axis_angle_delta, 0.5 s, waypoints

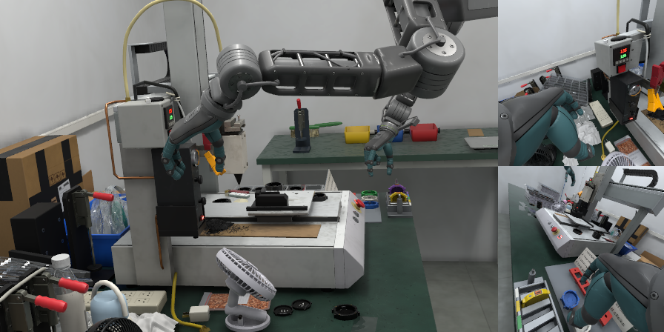R 307 -249 114, -12 19 -98, 39 91 13, 41, tips 15 8 124, 15 85 126, 7 43 74, -10 40 66. L 230 690 367, 16 -29 -94, -88 -48 0, 60, tips 15 -9 125, 21 -84 125, 5 -84 125, -13 -85 122. Base. Camera -522 1488 629, 60 -76 -24, -79 -61 -7

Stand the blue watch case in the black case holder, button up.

right position: 1.2 2.4 -0.9; rotation: 0.06 0.39 -0.92 25.9; gripper: 4.1; thumb: 0.1 0.0 0.1; index: 0.0 0.0 0.0; middle: 0.0 0.0 0.0; ring: 0.0 0.1 -0.1
left position: 0.0 0.0 0.0; gripper: 6.0; thumb: 0.0 0.0 0.0; index: 0.0 0.0 0.0; middle: 0.0 0.0 0.0; ring: 0.0 0.0 0.0
base: 0.0 0.0 0.0
